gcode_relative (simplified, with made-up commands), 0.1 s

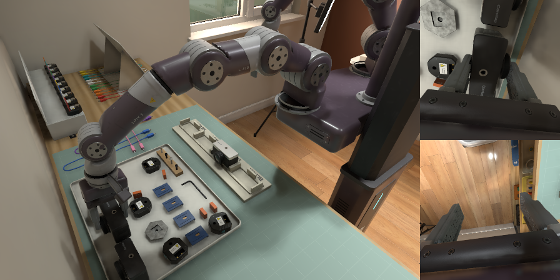R 347 45 220, 0 0 -100, 0 100 0, 94. L 119 765 95, -6 11 -99, -1 99 11, 58. Base. Camera -354 791 657, 65 -45 -62, -57 -82 0

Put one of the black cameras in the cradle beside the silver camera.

T2 G91 G1 X5.6 Y-13.9 Z10.3 A0.0 B0.0 C0.0 S48.0
